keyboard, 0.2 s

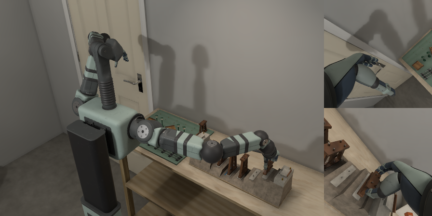R 449 1075 1195, 0 100 0, 64 0 77, 51, tips 12 7 104, 20 71 105, 5 71 105, -9 36 47. L -291 783 1824, 0 100 0, -60 0 -80, 81, tips 13 10 103, 18 -89 104, 3 -89 105, -11 -90 102. Base. Camera 2092, -3 52 85, 100 6 0

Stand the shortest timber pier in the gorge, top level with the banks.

R> d1 f3 s1 x15
